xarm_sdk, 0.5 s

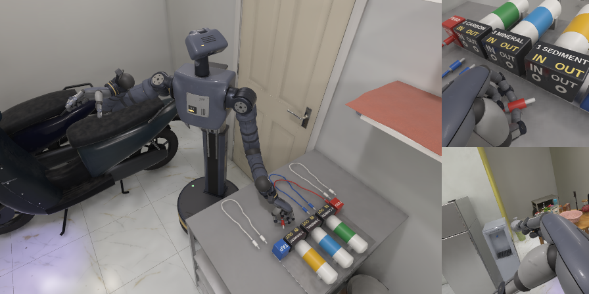R 495 -315 499, 88 17 -44, 34 -87 35, 96, tips 15 -12 123, 21 106 124, 4 106 125, -13 107 122, -28 104 102. L 398 542 23, 42 14 -90, 35 -94 2, 3, tips 18 -34 106, 18 -59 108, 6 -45 62, -10 -43 56, -22 -42 51. Camera 1071 480 1058, -69 -26 -67, -36 93 1
right.set_servo_cartesian([494.6, -315.2, 498.7, 140.9, -55.9, 55.3])
right.set_gripper_position(850)
right.move_thumb(14.9, -12.0, 123.1)
right.move_index(21.1, 105.7, 124.2)
right.move_middle(3.9, 106.3, 125.3)
right.move_ring(-12.6, 106.7, 121.6)
right.move_little(-28.1, 104.4, 102.2)
left.set_servo_cartesian([398.4, 542.0, 23.1, 178.6, -26.2, 21.3])
left.set_gripper_position(29)
left.move_thumb(17.7, -33.5, 106.2)
left.move_index(18.5, -58.6, 108.0)
left.move_middle(6.5, -45.0, 62.4)
left.move_ring(-10.0, -43.4, 55.7)
left.move_little(-21.8, -41.7, 50.5)

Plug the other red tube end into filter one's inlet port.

right.set_servo_cartesian([494.5, -315.0, 498.8, 140.9, -55.9, 55.3])
left.set_servo_cartesian([399.3, 544.3, 24.4, 177.0, -25.9, 34.5])
left.set_gripper_position(0)
left.move_thumb(17.9, -36.8, 104.9)
left.move_index(19.3, -53.5, 105.7)
left.move_middle(6.5, -45.0, 63.4)
left.move_ring(-10.1, -43.7, 55.5)
left.move_little(-21.4, -41.7, 50.5)
